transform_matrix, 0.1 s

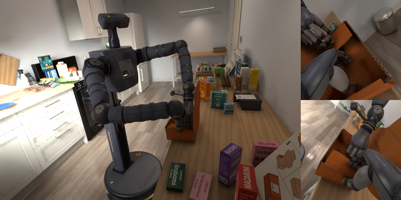R 556 -153 935, -2 17 -99, -11 98 17, 38, tips 17 21 124, 21 73 125, 4 76 125, -12 71 121, -28 73 109. L 530 -23 878, 10 0 -100, -15 99 -1, 68, tips 15 -5 125, 21 -88 126, 4 -89 125, -12 -90 122, -28 -92 108. Base. Camera 842 -834 1401, -52 77 -38, 85 52 -10
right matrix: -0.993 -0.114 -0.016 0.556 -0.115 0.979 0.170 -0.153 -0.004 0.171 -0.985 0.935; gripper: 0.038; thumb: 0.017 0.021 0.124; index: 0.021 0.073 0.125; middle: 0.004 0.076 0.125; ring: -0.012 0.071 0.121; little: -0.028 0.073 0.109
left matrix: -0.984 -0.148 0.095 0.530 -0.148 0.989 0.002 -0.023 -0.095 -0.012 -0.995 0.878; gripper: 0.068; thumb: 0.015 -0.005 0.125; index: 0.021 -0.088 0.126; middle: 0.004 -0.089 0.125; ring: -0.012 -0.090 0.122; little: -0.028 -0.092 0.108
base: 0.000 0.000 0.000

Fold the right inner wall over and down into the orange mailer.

right matrix: -0.991 -0.131 -0.018 0.559 -0.132 0.981 0.139 -0.151 0.000 0.140 -0.990 0.929; gripper: 0.034; thumb: 0.015 0.026 0.123; index: 0.021 0.072 0.125; middle: 0.004 0.074 0.125
left matrix: -0.985 -0.146 0.091 0.530 -0.146 0.989 0.001 -0.021 -0.090 -0.012 -0.996 0.867; gripper: 0.069; thumb: 0.016 -0.005 0.125; index: 0.021 -0.089 0.126; little: -0.028 -0.091 0.108
